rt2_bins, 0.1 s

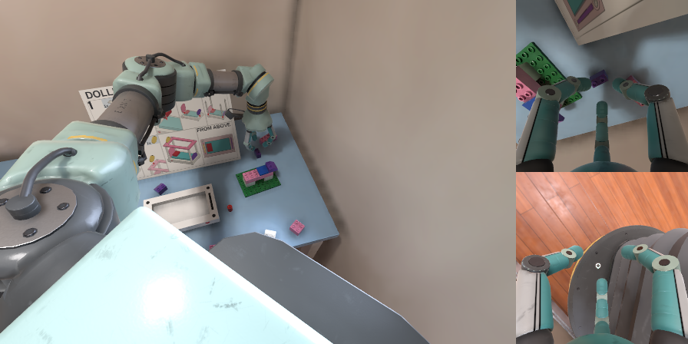R -93 -237 426, -54 12 -84, 23 97 -1, 60, tips 0 -38 147, 33 19 147, -33 19 147. L 562 367 840, 1 0 -100, 57 82 0, 35, tips 0 25 147, 22 -13 147, -22 -13 146. Base. Head 34 54. Camera 85 42 1460, 49 33 -81, 56 -83 0

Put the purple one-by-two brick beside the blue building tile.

0 128 128 128 128 128 128 147 128 128 128 128 128 128 128 128 128 128 128 121 128 128 128 192 128 128 128 128 128 128 128 128 128 128 128 128 128 128
